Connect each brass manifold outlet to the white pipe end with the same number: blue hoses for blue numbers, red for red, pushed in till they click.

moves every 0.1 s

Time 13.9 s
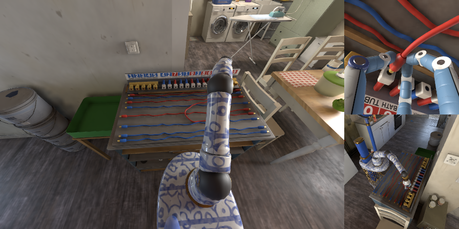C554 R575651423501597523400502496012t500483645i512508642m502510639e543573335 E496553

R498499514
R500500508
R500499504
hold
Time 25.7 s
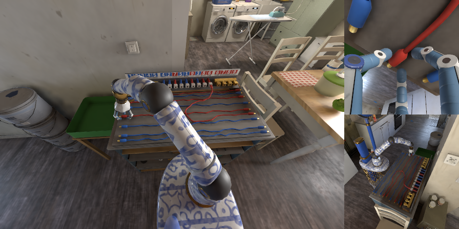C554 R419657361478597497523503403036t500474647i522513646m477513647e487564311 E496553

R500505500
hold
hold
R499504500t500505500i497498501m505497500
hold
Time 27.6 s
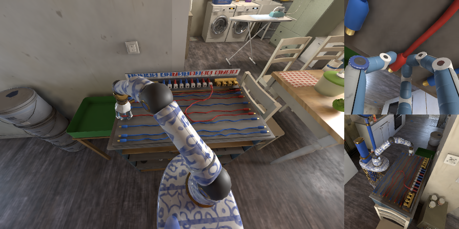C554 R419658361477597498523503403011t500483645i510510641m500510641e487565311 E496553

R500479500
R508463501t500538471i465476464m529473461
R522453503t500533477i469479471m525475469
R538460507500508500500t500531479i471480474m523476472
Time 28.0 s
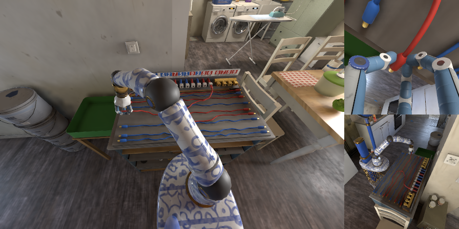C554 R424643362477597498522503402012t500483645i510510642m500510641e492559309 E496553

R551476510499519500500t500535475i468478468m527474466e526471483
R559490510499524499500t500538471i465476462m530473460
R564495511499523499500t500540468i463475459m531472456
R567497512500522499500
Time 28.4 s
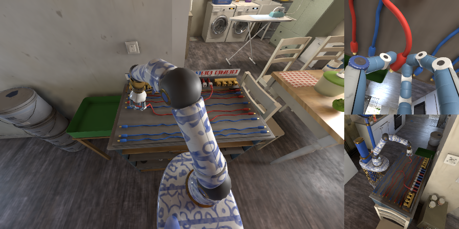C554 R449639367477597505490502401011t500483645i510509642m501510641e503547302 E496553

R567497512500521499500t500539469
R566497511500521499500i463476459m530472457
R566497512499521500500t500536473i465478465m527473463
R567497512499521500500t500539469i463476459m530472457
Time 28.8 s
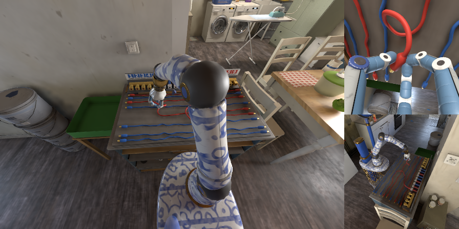C554 R477638372479597511460502408011t500483645i510509642m501510641e514541297 E496553

R566497512499521499500t500536474i466478467m527474465
R566497511500521499500t500531479i470481474m523476472e513495493
R566497512500521499500t500535475i467479468m526474466
R565497511500521499500t500538471i464477462m529473460
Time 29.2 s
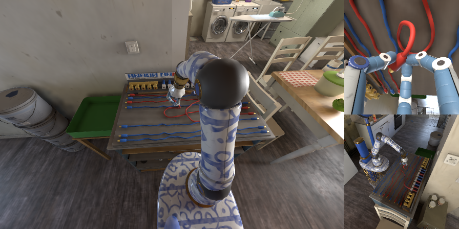C554 R504636376484597516435502424012t500483645i510509642m501510641e521538294 E496553

R566497512499521499500t500539468i463476458m530472456
R566497512499521499500t500537472i464477463m529473461
R566497512500521499500t500534476i467479469m526474467
R566497511500521499500t500535475i467479467m526474466
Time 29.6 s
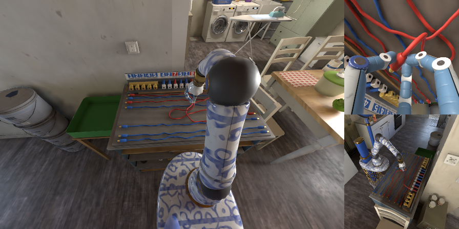C554 R532635381490597520415502448012t500483645i510509642m500510641e527539296 E496553

R566497512500522499500t500531479i470481473m523476472
R563499515500523499500t500530481i472482476m522477475
R559502519500524499500t500531479i470481473m523476472e505513525
R549511528500519499500t500535475i467478467m527474465
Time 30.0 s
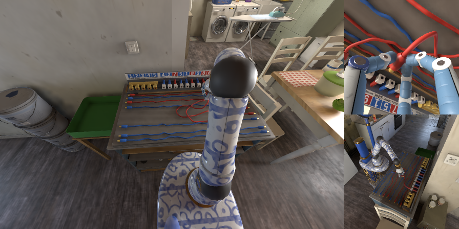C554 R558635388497598521402502478012t500483645i510509642m500510641e531542303 E496553

R534521541500510499500t500538471i464477461m529473459
R519529551t500539469i463476458m530472456
R504532555
R497528549
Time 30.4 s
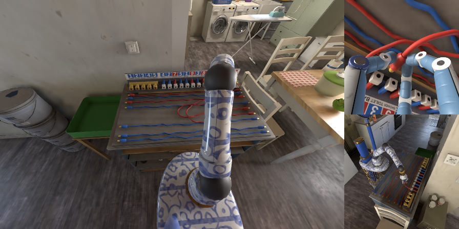C554 R565647408498598520401502483011t500483645i510509642m501510641e535557323 E496553

R495521539
R496512524
R497505511
Rt500537471i464477462m529473460
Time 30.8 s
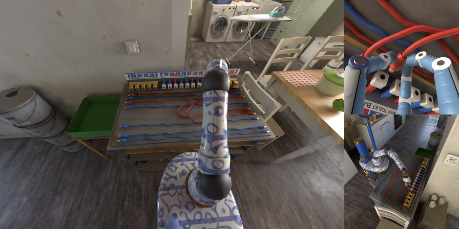C554 R564652417499598521401502483011t500483645i510509642m501510641e536567331 E496553

Rt500533477i468480470m525475469
R499499500t500529482i472482476m521477475
hold
R499499500t500530481
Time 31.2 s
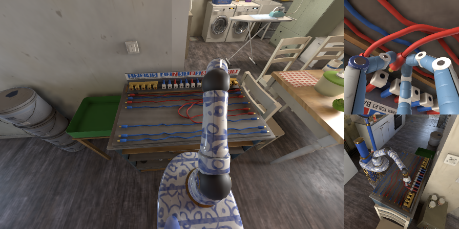C554 R564651417499598521401502483012t500483645i510509642m500510641e536566331 E496553

R499499500
hold
R500499500
hold
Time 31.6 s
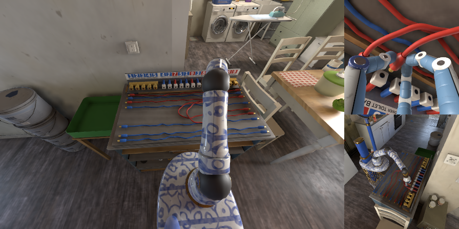C554 R563651417499598521401502483012t500483645i510509642m500510641e536566331 E496553

hold
hold
hold
hold
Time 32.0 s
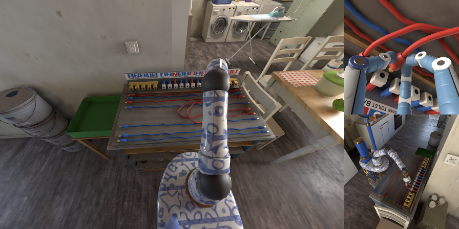C554 R563651417499598521401502483012t500483645i510509642m500510641e536566331 E496553

R500499505501504500500
R500498510501507500500
R500498512501507500500
R500498513501505500500
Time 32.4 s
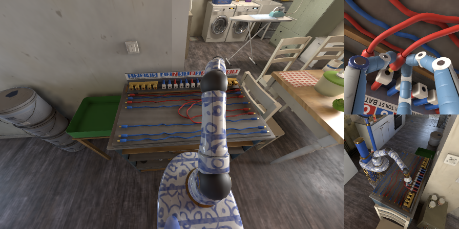C554 R564651421500597523400503491012t500483645i510509642m500510641e536569332 E496553

R500499513500503500500
R499500512
R500500508
Rt500532479i469482473m523476472
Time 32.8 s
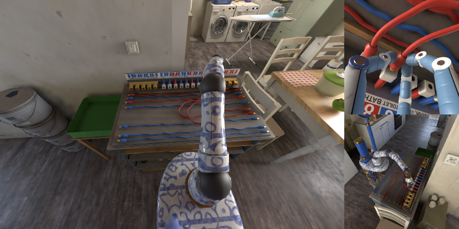C554 R564650425501598522400503493012t500483645i511509642m501510641e537573336 E496553

Rt500535475i466480467m526474466
R499500502t500538470i463478460m529473459
Rt500540468i462477457m530472456
hold
R499500503501500500500t500539469
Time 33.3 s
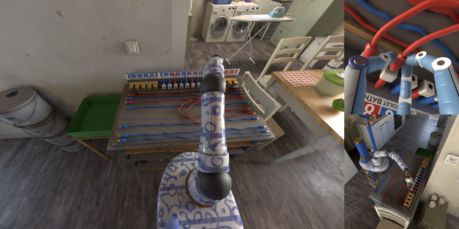C554 R564650425501598522400503493012t500483645i510509642m501510641e537573336 E496553

R498500505501502500500
R497499508501504500500
R496500510500505500500
R496500510500505501500
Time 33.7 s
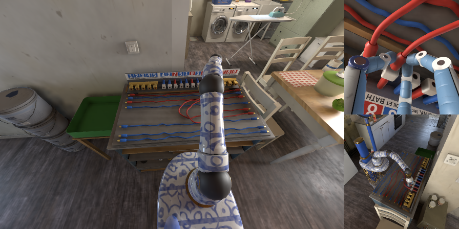C554 R563650427502598522400503500012t500483645i511509642m502510641e536575337 E496553

R496500513501505500500
R496500514501505500500t500540468i462476459m529472457
R495500513502503500500
hold
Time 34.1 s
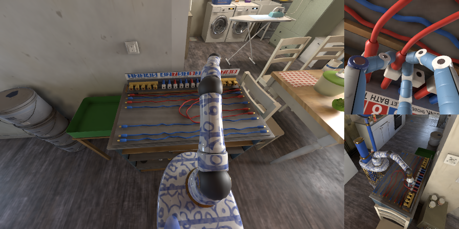C554 R563650429504598521400503507013t500482645i514507642m504509639e536578339 E496553

Rm526473459
hold
R496501508t500533478i467482472m523480471
R497501505500499500500t500512494i486493493m509491492
R498502502t500499500i499500500m499500500
R498503501t500499500i500501500m499501500
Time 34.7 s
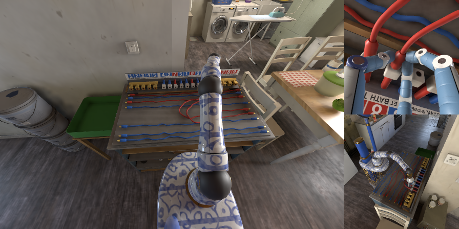C554 R563650428504598521400503507015t500480646i515506643m504508640e536578338 E496553

R498503501500500500500t500500499i500501500m498502500
Rt500501499
R499500500t500502499i498499499
R499497499t500501499m499501500e497499500
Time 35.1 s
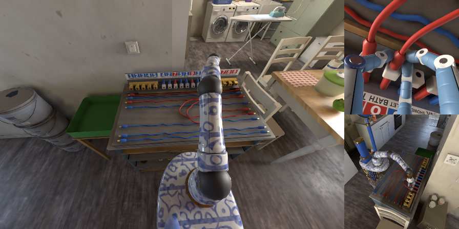C554 R563651428505598521400503507018t500477646i516508643m502510640e536578338 E496553

R495487496e494492497
R488475492e490483491
R471469485i498499500e480472484
R454472480t500497501i503502502m491502503e470467478
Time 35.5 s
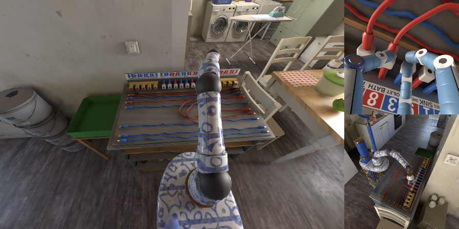C554 R557643425504598521400503507017t500478645i515507643m501511640e531571334 E496553

R443477477i505504502m484506504e465468474
R440481477499499500500i506505503m482502505e466474474
R440486479499497501500i505504502m485501504e470480476
R441489481499493501500
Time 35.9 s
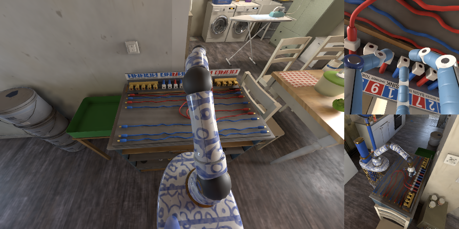C554 R533635416504598521400503505031t500475646i520511646m483514645e517560323 E496553

R444493484500481500500m495500501
R447495487500469500500i501501501
R446497488499462500500
R443498488499461500500
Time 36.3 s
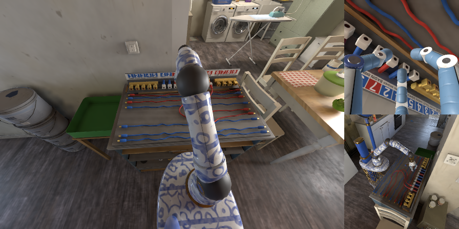C554 R510632410496598521406503467035t500475646i522513647m478514646e512555317 E496553

R440498488500461501500
R440497488500461501500e491502499
R441497488500462501500e489506502
R440498488500462501500
